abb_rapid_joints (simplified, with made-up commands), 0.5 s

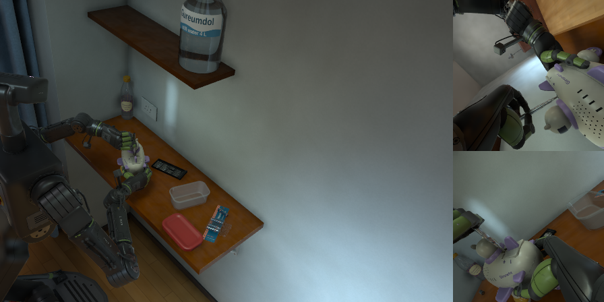R joints 20 30 -59 117 -32 -43 149, 463 20 81, 44 88 -20, 89 -45 -1, 73, tips 15 3 125, 21 93 126, 4 90 125, -12 85 121, -28 104 102. L joints 30 34 -33 129 51 -42 -83, 477 26 218, 94 -32 -15, 33 94 4, 0, tips 17 -39 105, 19 -55 107, 7 -45 63, -10 -43 55, -22 -42 50. Torso joints 399. Base. Camera -292 -1062 1271, 61 49 -62, 71 -70 14
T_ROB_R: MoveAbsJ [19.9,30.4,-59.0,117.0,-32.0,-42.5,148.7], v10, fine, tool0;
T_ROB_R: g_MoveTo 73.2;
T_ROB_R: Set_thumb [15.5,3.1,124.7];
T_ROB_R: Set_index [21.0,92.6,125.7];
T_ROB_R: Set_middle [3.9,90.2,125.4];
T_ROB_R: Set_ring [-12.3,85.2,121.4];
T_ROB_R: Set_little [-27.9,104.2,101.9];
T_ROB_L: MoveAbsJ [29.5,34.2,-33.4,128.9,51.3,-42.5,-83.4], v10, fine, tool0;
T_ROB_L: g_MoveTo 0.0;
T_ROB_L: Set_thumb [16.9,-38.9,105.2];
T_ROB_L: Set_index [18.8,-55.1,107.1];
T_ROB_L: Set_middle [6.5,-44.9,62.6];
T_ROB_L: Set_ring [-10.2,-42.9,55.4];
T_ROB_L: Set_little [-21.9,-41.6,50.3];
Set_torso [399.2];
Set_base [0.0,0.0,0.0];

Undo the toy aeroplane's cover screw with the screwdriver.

T_ROB_R: MoveAbsJ [19.9,30.3,-59.0,117.1,-32.2,-42.6,148.6], v10, fine, tool0;
T_ROB_R: g_MoveTo 58.4;
T_ROB_R: Set_thumb [18.8,57.0,111.7];
T_ROB_R: Set_index [20.1,55.3,121.6];
T_ROB_R: Set_middle [4.8,70.1,122.3];
T_ROB_R: Set_ring [-12.3,85.0,121.4];
T_ROB_R: Set_little [-28.1,104.8,101.3];
T_ROB_L: MoveAbsJ [20.6,16.3,-31.8,135.1,14.1,-59.9,-69.2], v150, fine, tool0;
T_ROB_L: g_MoveTo 0.5;
T_ROB_L: Set_thumb [22.6,-64.6,86.9];
T_ROB_L: Set_index [26.9,-27.6,79.0];
T_ROB_L: Set_middle [6.6,-44.8,62.7];
T_ROB_L: Set_ring [-10.4,-43.0,55.3];
T_ROB_L: Set_little [-21.4,-41.6,50.4];
Set_base [0.0,0.1,0.0];
